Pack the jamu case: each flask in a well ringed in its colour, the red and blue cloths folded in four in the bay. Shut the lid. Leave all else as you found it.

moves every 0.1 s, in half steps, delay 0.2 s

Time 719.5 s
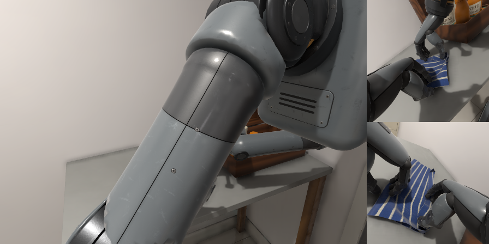C524 R509629426494600496414497551054t518512623i527583624m506583624r484583621e622572404 L498630396515599507516504401014t517468624i525438624m506438625r486437621e481552287

R509504513
hold
hold
hold
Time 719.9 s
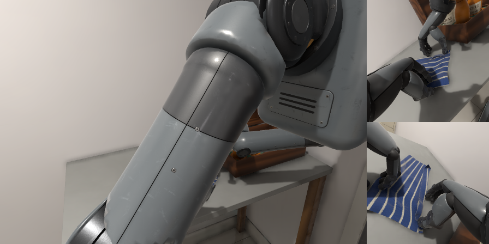C524 R512629430494600497415497552056t517510624i527583624m506583624r484583621e624572405 L498630396515599507516504401014t517468624i525438624m506438625r486437621e481552287

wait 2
R502496502 L498486498t500506500i501494500m500493501r500494500
R502486502 L492468497t500512500i501489500m500486500r499489500
R500480500 L471456510500510502500t500516500i501484501m500483500r499485500
R500478500t502500500 L450456524500522504500t500516500i501485500m500485499r499485500
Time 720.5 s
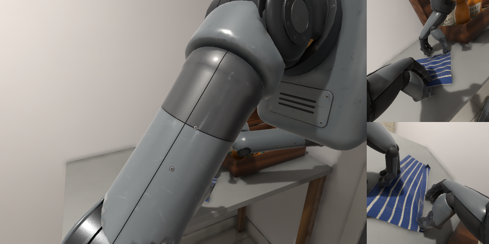C524 R512628430494600497415497552056t515510623i527583624m506583624r484583621e624571405 L497627396515599506516504401025t517474624i525432624m506431625r486432621e479550286

R498478500 L433470537500530506500i501490500
R494478500 L422484546502534506500m500496500
R490478497500498498500 L416488550502536506500
R483478493502496498500 L416486550502534506500
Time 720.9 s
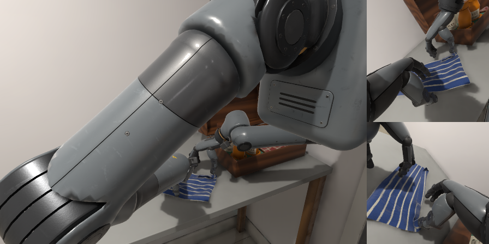C524 R512623430494600497415497552056t516510623i527583624m506583624r484583621e624571405 L484620403512599504495504400055t517489624i527418625m506417624r484418621e461537297

R473486488502494498500 L426488549500530506500
R463494483502494498500 L438490547500528506500
R453498480502492496500 L446494556501528508500
R440500473502490496500 L456498577501528508500e491488594
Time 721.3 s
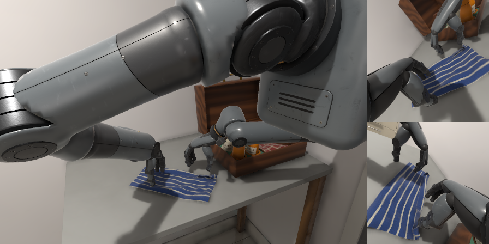C524 R506620427496600498413497549056t517510623i527583624m506583624r484583621e619572407 L467618413508600502471504404056t517489624i527418625m506416625r484417621e448520317

R434500471502490496500 L471500592500530506500
R438502473502490496500e438492525 L489504595500528504500
R448500478502490498500e449484538 L497504588502522506500
R463500485500494498500e462488523 L503504566502516504500
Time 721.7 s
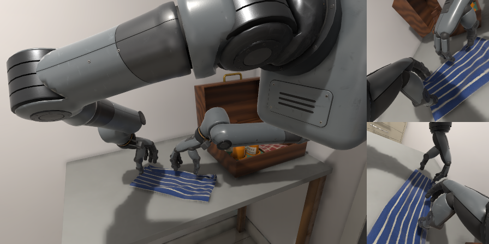C524 R494620422499600500410499543056t517510623i527583624m506583624r484583621e608572408 L460618429504600501453503412056t517489624i527417625m506417625r484417621e447520333

R479500490500496500500 L501502540500510502500
R491498491 L501500516
L500498502502502502500
R500498500500500500500
